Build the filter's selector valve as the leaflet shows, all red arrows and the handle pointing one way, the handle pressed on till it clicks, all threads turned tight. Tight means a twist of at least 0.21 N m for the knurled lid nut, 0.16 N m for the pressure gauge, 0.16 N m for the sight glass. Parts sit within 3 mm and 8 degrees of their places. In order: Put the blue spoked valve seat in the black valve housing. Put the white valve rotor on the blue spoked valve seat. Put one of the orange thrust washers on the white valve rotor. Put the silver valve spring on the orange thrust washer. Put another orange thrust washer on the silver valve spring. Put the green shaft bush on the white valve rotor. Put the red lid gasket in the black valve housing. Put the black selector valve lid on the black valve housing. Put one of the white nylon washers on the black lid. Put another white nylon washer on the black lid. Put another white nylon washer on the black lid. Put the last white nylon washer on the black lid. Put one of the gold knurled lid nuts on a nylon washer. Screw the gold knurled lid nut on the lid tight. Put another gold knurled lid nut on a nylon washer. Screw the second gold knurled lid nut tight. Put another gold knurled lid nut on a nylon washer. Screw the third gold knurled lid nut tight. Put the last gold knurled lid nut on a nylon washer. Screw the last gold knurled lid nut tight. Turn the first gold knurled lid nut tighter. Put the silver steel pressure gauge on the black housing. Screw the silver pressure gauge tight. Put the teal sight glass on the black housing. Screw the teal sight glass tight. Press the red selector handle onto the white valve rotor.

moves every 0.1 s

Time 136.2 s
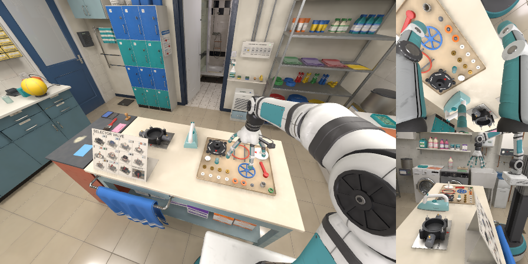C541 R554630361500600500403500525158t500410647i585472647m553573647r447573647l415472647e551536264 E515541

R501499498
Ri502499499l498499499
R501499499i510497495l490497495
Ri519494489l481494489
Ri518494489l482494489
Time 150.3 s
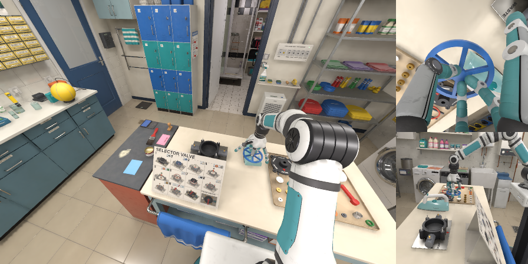C541 R582668390500600500547500588016t500484643i596469642m507512644r489515644l410471645e563556302 E515541

R498491501
R492483504500501500500
R479482512500503500500
R467486519500505500500
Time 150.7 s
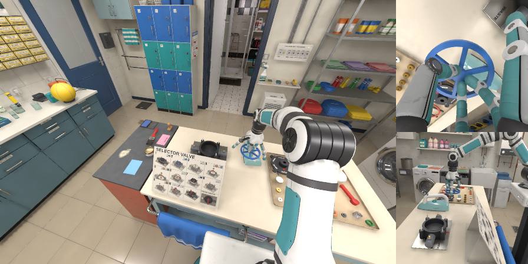C541 R576662394500600500550500587016t500484643i596469642m507512644r489515644l410471645e561556303 E515541

R460492525500507500500
R458497526500509500500
R457500526500509500500
R457501525501509501500
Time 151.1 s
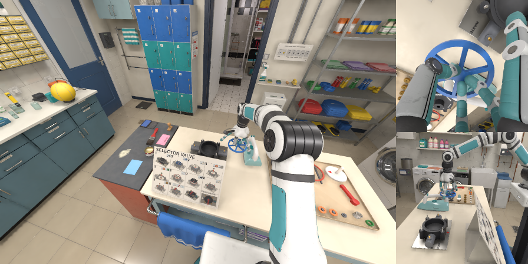C541 R557661405501600499561500580016t500484643i596469642m507512644r489515644l410471645e554561309 E515541

R458503525501510501500
R458504525500510500500
R457506526500509500500
R458508526501509500500
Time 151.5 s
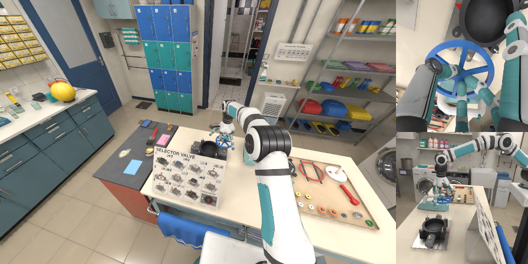C541 R539664417501600499572500570016t500484643i596469642m507512644r489515644l410471645e547572318 E515541

R459511525501509501500
R461514524501509501500
R465523521501509500500
R470531517500508500500
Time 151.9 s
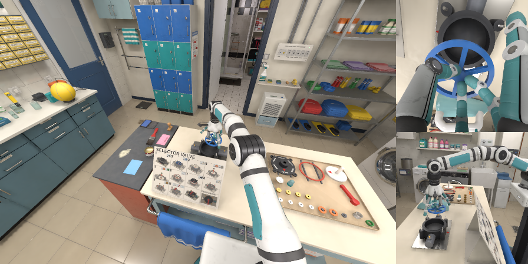C541 R522672427501600499580500559016t500484643i596469642m507512644r489515644l410471645e539590327 E515541

R480538511500506501500
R490541506501504501500
R497533501
R500522499
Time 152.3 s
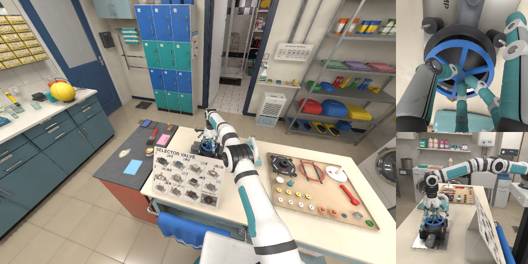C542 R518688429500600499583501555016t500484643i596469642m507512644r489515644l410471645e536606331 E515541

R501510498
hold
hold
hold
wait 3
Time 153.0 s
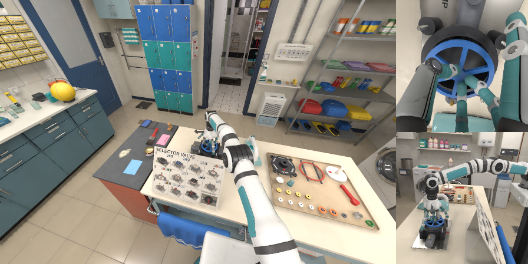C541 R518690429500600499583501555016t500484643i596469642m507512644r489515644l410471645e536607331 E515541

hold
R501498497
hold
hold
hold
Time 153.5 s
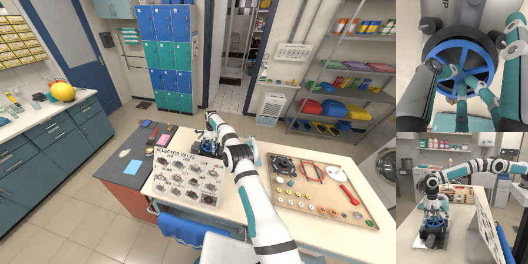C541 R518690429500600499583501555016t500484643i596469642m507512644r489515644l410471645e536606331 E515541

R501503500498499499500
R501507500497498499500
R500510499497498500500
R501509497
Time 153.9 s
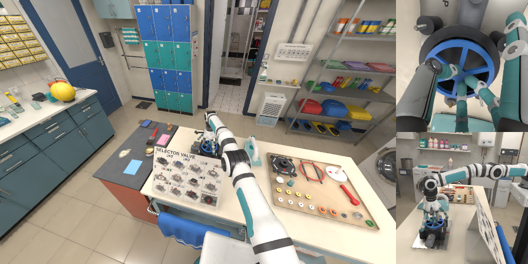C542 R518692430501600496582502557016t500484643i596469642m507512644r489515644l410471645e536617332 E515541

R501510496
R501508497
R501514497
R501517498
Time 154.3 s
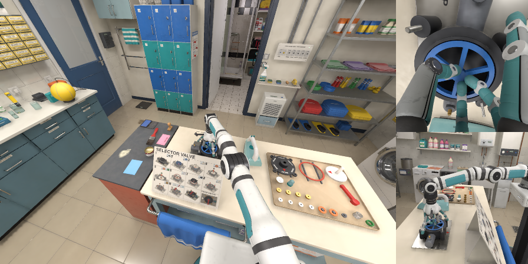C541 R518698430500600496582502557016t500484643i596469642m507512644r489515644l410471645e536621333 E515541

R501511498
R501503497
hold
hold
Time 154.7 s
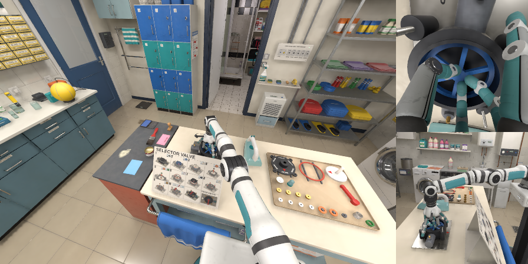C541 R518701430500600495582502557016t500484643i596469642m507512644r489515644l410471645e536625332 E515541

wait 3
Rt500515490i501499499m493488491r509488491l499499499
Rt500505496i508497494m500497497r504496496l490496494
Rt500492502i509497493m508508502r497505501l483494489
Rt500487503i514496489m510512503r494509502l483494489
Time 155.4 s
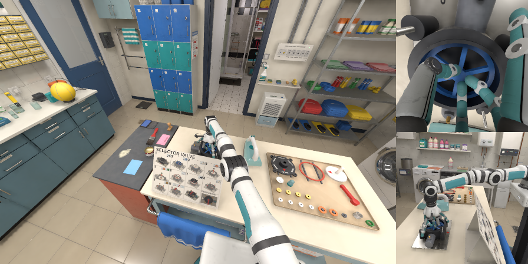C541 R518701430500600495582502557017t500483643i601467639m508512643r489515644l402468641e536625332 E515541

Rt500485504i511497491m511513504r493510503l488496491
Rt500492502i508497493m506508502r495506502l491497493
Rr498502501
Rm500501500
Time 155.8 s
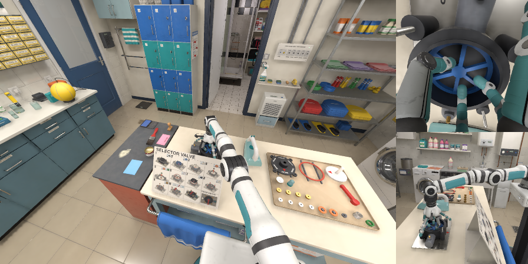C541 R518701430500600495582502557043t500470647i612463630m517524647r483524647l388463630e536625332 E515541

Rt500501500m499500500
Rm500499500
Rm500499500
hold
R501495497
R501487497m500501500
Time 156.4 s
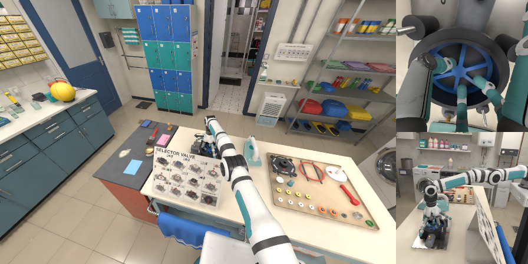C542 R518700430500600495582502557041t500471647i612463629m517523647r483524647l387463629e536624332 E515541

R501477497
R501468497
R501462496
R501460496
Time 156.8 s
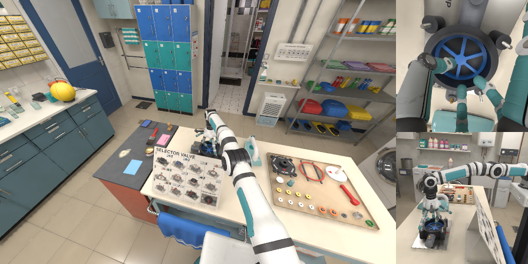C541 R518687429500600496582502557042t500471647i612463629m517524647r483524647l387463629e536613332 E515541

R501468496501500500500
R501485496
hold
hold
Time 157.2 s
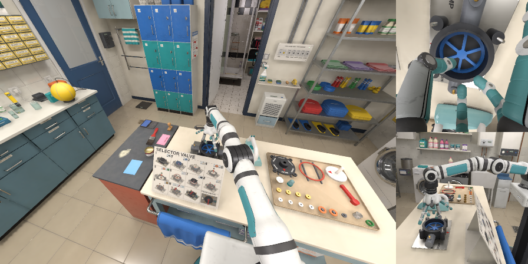C541 R518681429500600497582502557042t500471647i612463629m517524647r483524647l387463629e536606331 E515541

R501499498
hold
hold
R501491496
R502482494501500500500
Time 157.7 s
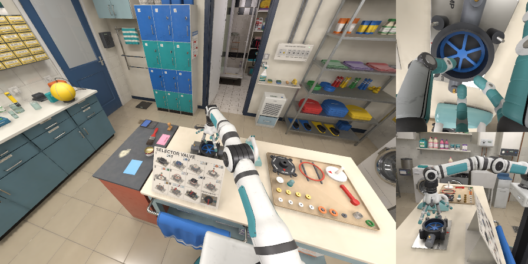C542 R518679428500600497582502557042t500471647i612463629m517524647r483524647l387463629e536605331 E515541

R502473491502500500500
R502469489502500500500
R502471490502499500500
R502479493
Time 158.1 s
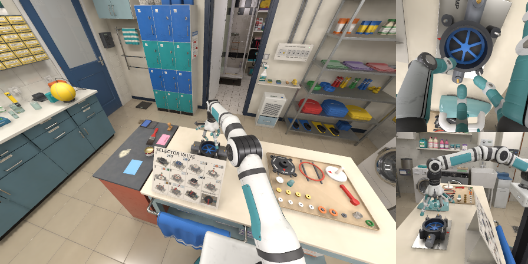C541 R519669426501600499582500558042t500471647i612463629m517524647r483524647l387463629e537590327 E515541

R501488496501500501500
hold
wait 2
Rt500499500
Rt500491503i497501503m505507503r495507503l504501503
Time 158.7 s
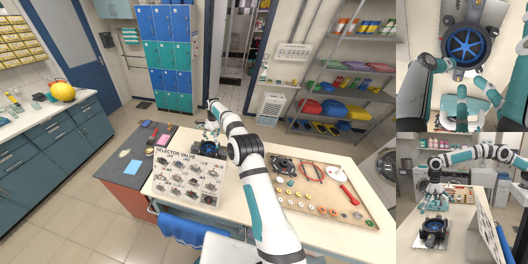C541 R519666425500600500582500558042t500471647i612463629m517524647r483524647l387463629e537587325 E515541

Rt500473506i488504510m517523506r483523506l512504510
Rt500454503i479507515m528539503r472539503l521507514
Rt500452498i476508515m530542497r470542497l523508514
Rt500464494m522530494r478530494
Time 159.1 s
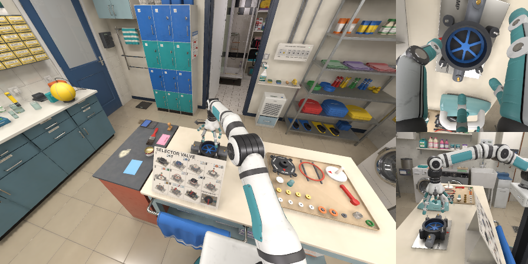C541 R519666425500600500582500558125t500429651i595469642m541557652r459557652l405469642e537587325 E515541

Rt500481495
hold
hold
hold
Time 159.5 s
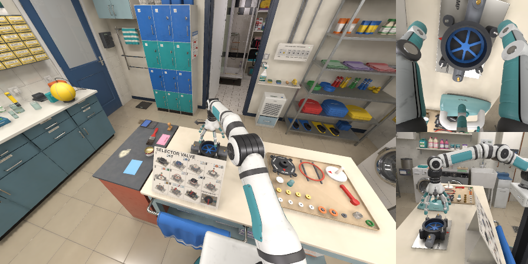C541 R519666425500600500582500558158t500410647i586472647m552572647r448572647l414472646e537587325 E515541

B500497500
B500490500
R502498498500500500500 B500480500
B500470500
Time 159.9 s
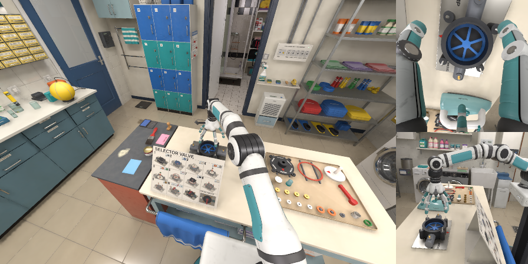C542 R519666425500600500582500558158t500410646i586472647m552572647r447572647l414472646e540587325 E515541

R503498498 B500460499
B500452499
B500445499
B499439499
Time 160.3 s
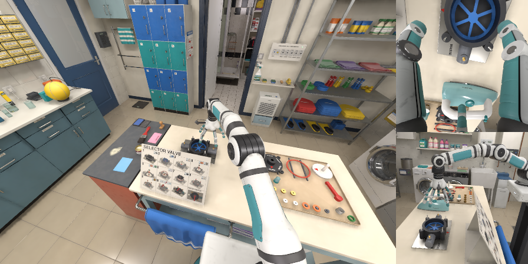C542 R519666425500600500582500558158t500410646i586472647m552572647r447572647l414472646e538587325 E515541

B499435499
B500432499
B500431499
B500431500
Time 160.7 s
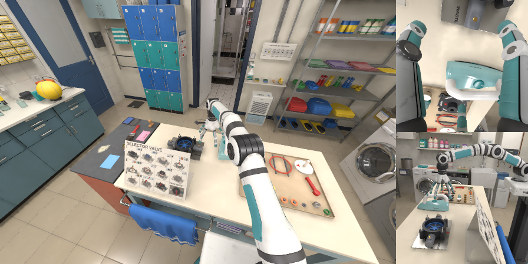C541 R519666425500600500582500558158t500410646i586472647m552572647r447572647l414472646e537587325 E515541

B500433500
B500437499
B499442499
B499448499
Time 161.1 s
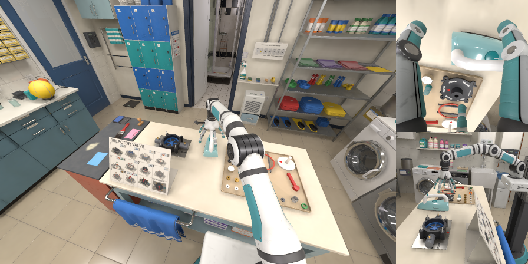C541 R518666425500600500582500558158t500410646i586472647m552572647r447572647l414472646e536588325 E515541

B500455499
B500463499
B500473500
B500483500
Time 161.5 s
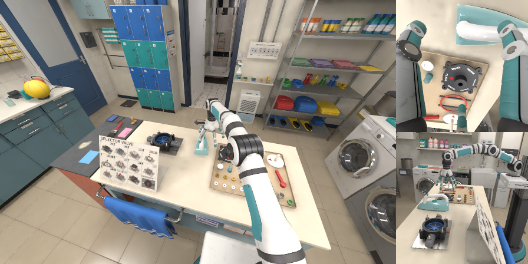C541 R518666425500600500582500558158t500410646i586472647m552572647r447572647l414472646e536588326 E515541

hold
hold
hold
hold
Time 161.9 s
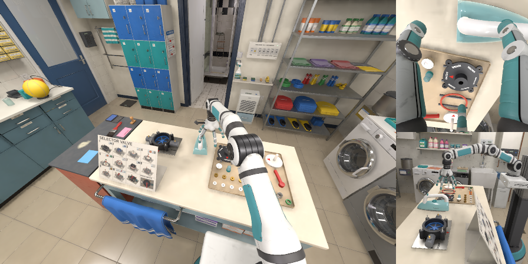C541 R518666425500600500582500558158t500410646i586472647m552572647r447572647l414472646e537588325 E515541

hold
hold
hold
hold
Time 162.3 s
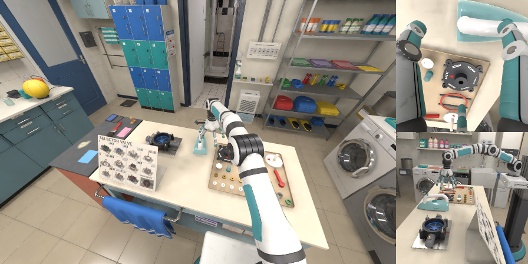C541 R519666425500600500582500558158t500410646i586472647m552572647r447572647l414472646e537588325 E515541

R506491497t500502500i498501500m499499500r501499500l502501500
R514484496t500506500i495502500m497496500r503496500l506502500
R524483495t500509500i492503500m495493500r505493500l508503500
R531488494t500511500i490503500m494492500r506492500l510503500
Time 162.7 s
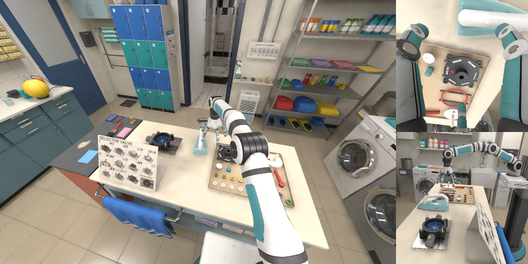C541 R524661424500600500582500558153t500416647i581474647m550568647r450568647l420474647e540583324 E515541

R534492494t500510500i490503500m494491500r506492500l510503500
R535494493t500507500i490503500m494491500r506491500l510503500
R535496493t500505500i490503500m494491500r506491500l510503500
R535497493t500505500i490503500m494491500r506491500l511503500
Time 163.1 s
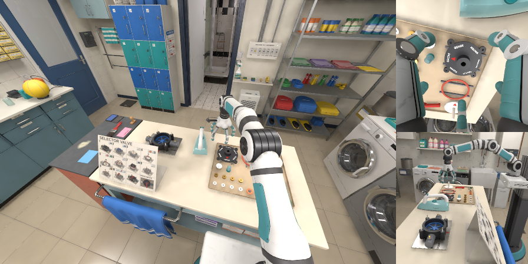C541 R538659422500600500582500558129t500426647i569477647m542558647r458558647l431478647e546578322 E515541

R535498494500501500500t500506500i490504500m494491500r507491500l511504500
R535498493t500507500i490504500m493491500r507491500l511504500
R535498493t500508500i490504500m493491500r507491500l511504500
R535499493t500508500i489503500m493491500r507491500l511503500
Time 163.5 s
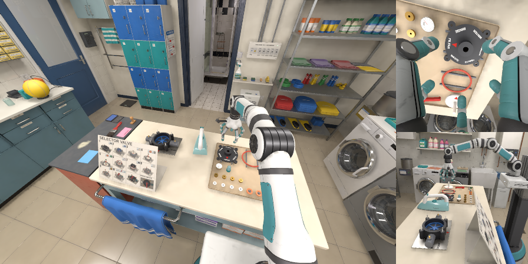C541 R551659420499600500582500557109t500433647i558481647m536549647r464549647l443482647e552575320 E515541

R535500493t500509500i489503500m493491500r507491500l511503500
R535500494t500509500i489503500m493491500r507491500l511504500
R535500494t500509500i489504500m493490500r507490500l511504500
R535500493t500509500i488504500m493490500r507490500l512504500
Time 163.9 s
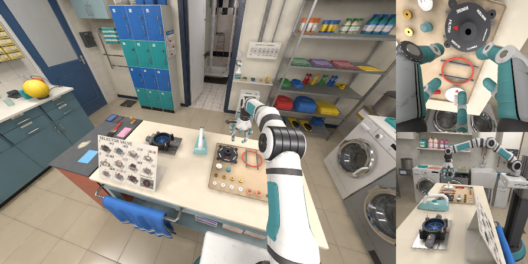C541 R568659418499600500582500557082t500445647i545485647m527537647r473537647l457486647e558574319 E515541

R535500493t500510500i488504500m493490500r507490500l512504500
R535501493500501500500t500511500i488504500m493490500r507490500l512504500
R534502493t500511500i488504500m493490500r507490500l512504500
R534502493t500511500i494502500m496495500r504495500l506502500
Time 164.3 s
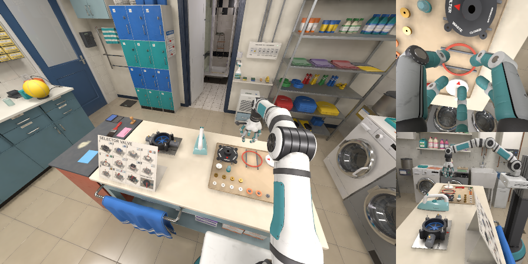C541 R581660416499600500582501557058t500456647i533489647m520527647r480527647l468490647e565574318 E515541

R535502494t500511499i494502499m496495499r503495499l505501499
R535502494t500512499
R535503493t500502499i495502498m497496498r503496498l505501498
R535503493t500508496i484505493m490487493r510487493l516505493
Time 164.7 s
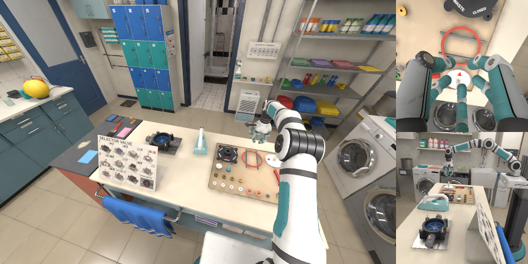C541 R597662414499600500583501556039t500470646i525492646m515521646r484521646l475492646e571576318 E515541

R534503493t500501500i499500500m500500501r501500500l500500501
R534504493500501499500m502503502l497499502
R534505494t500499502m505506503
R534506494t500502501r497503502
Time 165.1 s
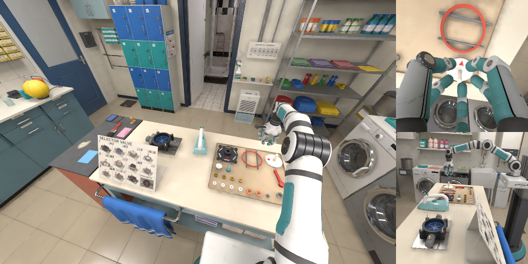C541 R612664412500600500583500556036t500471646i523492646m514520646r486520646l477492646e578580318 E515541

R534506494t500504499i494502498m496494497r503495498l506502497
R533509493t500512495i482506491m489485491r511485491l518506491
R532511493t500501500i501500500m501501500r499501500l499500500
R531514494t500498502m504506503
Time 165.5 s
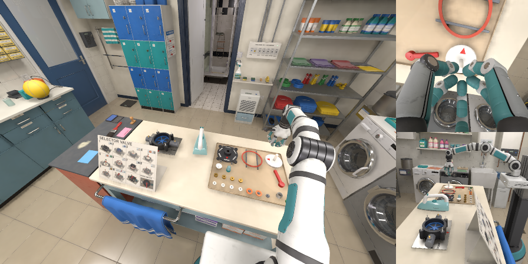C541 R626668410500600500583500556017t500479643i513496642m508511642r492512642l487495642e584586318 E515541

R528518495
R525521495
R520525495i503499501
R515528497501501500500
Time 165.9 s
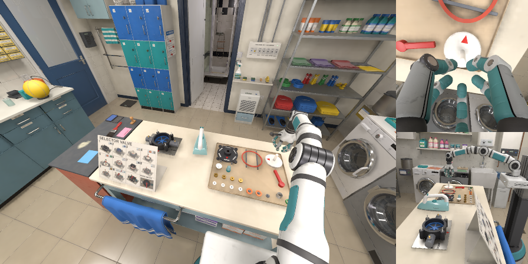C541 R637677408500600500583500556035t500474647i524492646m515521647r485521646l476492646e590595320 E515541

R508527498
R503523498
R500513498
hold
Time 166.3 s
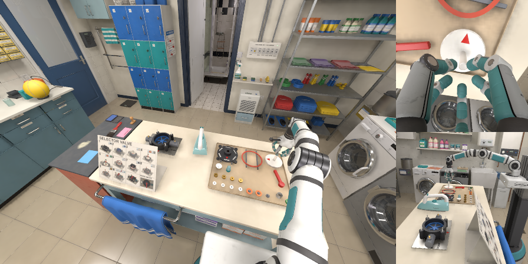C541 R639687408500600500583500555036t500474647i525492646m515521647r485521646l476492646e592600320 E515541

hold
hold
hold
R499499500
R498499500
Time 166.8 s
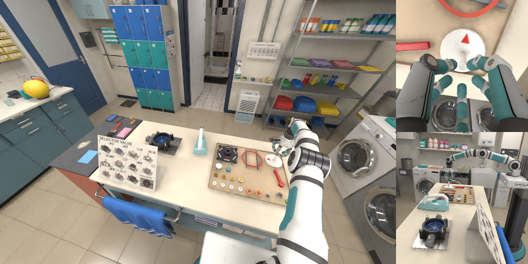C541 R639687408500600500583500555036t500474647i525492646m515521647r485521646l476492646e592600320 E515541

hold
hold
hold
R499503499
R498508500
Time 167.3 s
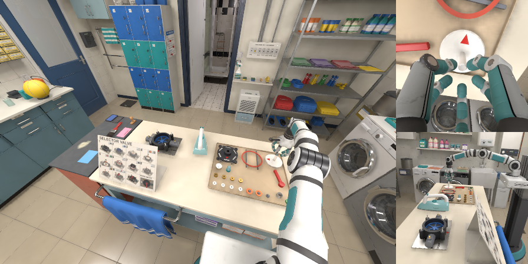C541 R639688408500600500583500555036t500474647i525492646m515521647r485521646l476492646e592600321 E515541

R498515501
R499520500
R500520499
R500516498
